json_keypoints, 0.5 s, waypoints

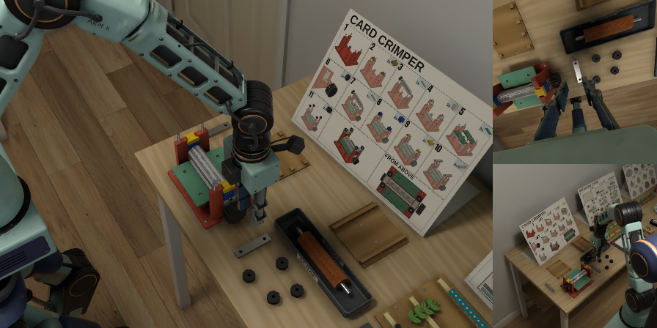R 442 -222 129, 0 0 -100, -4 -100 -1, 35. Base. Camera 63 -766 1104, 35 51 -78, 83 -56 1
{"arm": {"points": [441.9, -222.7, 248.7, 443.4, -194.8, 128.8, 441.4, -249.4, 128.5]}, "base": [0.0, 0.0, 0.000]}

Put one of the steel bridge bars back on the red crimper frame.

{"arm": {"points": [441.4, -232.0, 166.9, 443.5, -205.1, 46.8, 441.4, -259.7, 47.0]}, "base": [0.1, -0.1, 0.000]}
